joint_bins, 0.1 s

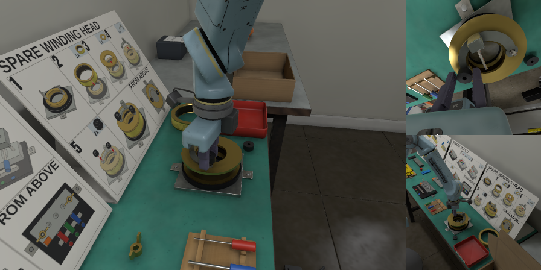R joints 19 36 -27 115 17 42 121, 419 -285 855, 0 1 -100, -27 -96 -1, 31. Torso joints 472. Camera 370 122 1171, 13 -82 -56, -99 -16 -1

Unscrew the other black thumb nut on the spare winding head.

128 128 128 128 128 128 129 0 128
